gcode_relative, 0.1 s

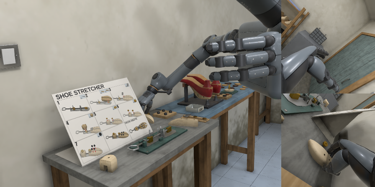R 509 -515 30, 25 -17 -95, 67 74 4, 28, tips 17 25 123, 26 70 124, 6 69 124, -13 40 62. L 375 424 429, 88 -48 -5, -48 -88 1, 96, tips 17 13 122, 29 -106 123, 6 -107 125, -18 -107 121. Base. Camera 532 894 465, -1 -98 -22, -100 3 -6

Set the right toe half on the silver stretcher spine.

T1 G91 G1 X0.1 Y0.0 Z1.2 A0.0 B0.0 C0.2 S13.1
